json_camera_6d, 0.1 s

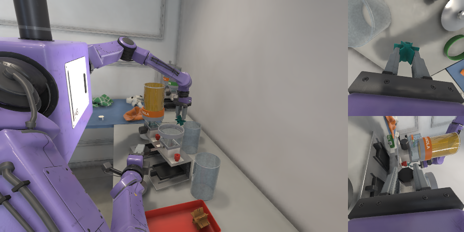R -129 138 720, 1 -36 93, 8 -93 -36, 33. L 39 4 1076, -7 93 36, -80 -27 53, 30. Base. Camera 538, 8 -93 -36
{"right": {"position": [-0.129, 0.138, 0.720], "rotation": [-0.996, -0.084, -0.019, 0.085, -0.929, -0.359], "gripper": 0.033}, "left": {"position": [0.039, 0.004, 1.076], "rotation": [-0.591, 0.250, -0.767, -0.803, -0.271, 0.531], "gripper": 0.030}, "base": [0.000, 0.000, 0.000]}

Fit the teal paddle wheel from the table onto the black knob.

{"right": {"position": [-0.129, 0.138, 0.720], "rotation": [-0.996, -0.084, -0.017, 0.085, -0.930, -0.359], "gripper": 0.000}, "left": {"position": [0.040, -0.028, 1.015], "rotation": [-0.650, 0.221, -0.728, -0.756, -0.292, 0.586], "gripper": 0.000}, "base": [0.000, 0.000, 0.000]}
